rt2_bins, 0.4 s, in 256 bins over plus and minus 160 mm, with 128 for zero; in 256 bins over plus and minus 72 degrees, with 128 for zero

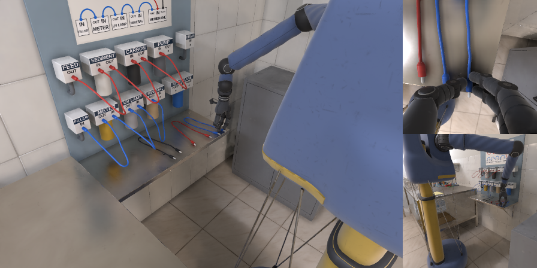R 723 -325 785, 1 0 -100, 17 -99 0, 6, tips 0 -17 176, 15 7 178, -15 16 178. Base. Camera -124 678 1644, 58 -58 -57, -69 -73 4

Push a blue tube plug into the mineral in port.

0 88 130 127 128 128 127 255 128 132 127 128 128 127 128 125 127 128 128 128
